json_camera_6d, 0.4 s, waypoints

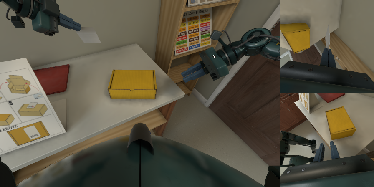R 176 -66 444, -76 40 50, 2 -76 65, 20. L -233 -244 419, 49 -7 87, -6 -100 -5, 0. Base. Head 0 50. Camera 471, 0 -64 -77
{"right": {"position": [0.176, -0.066, 0.444], "rotation": [-0.645, -0.504, -0.574, 0.021, -0.763, 0.646], "gripper": 0.020}, "left": {"position": [-0.233, -0.244, 0.419], "rotation": [-0.871, 0.027, 0.491, -0.058, -0.997, -0.048], "gripper": 0.000}, "base": [0.000, 0.000, 0.000], "head": [0.000, 0.874]}

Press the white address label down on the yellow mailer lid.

{"right": {"position": [0.149, -0.084, 0.469], "rotation": [-0.645, -0.504, -0.574, 0.021, -0.763, 0.646], "gripper": 0.020}, "left": {"position": [-0.147, -0.208, 0.443], "rotation": [-0.856, 0.009, 0.517, -0.034, -0.999, -0.039], "gripper": 0.001}, "base": [0.000, 0.000, 0.000], "head": [-0.002, 0.872]}
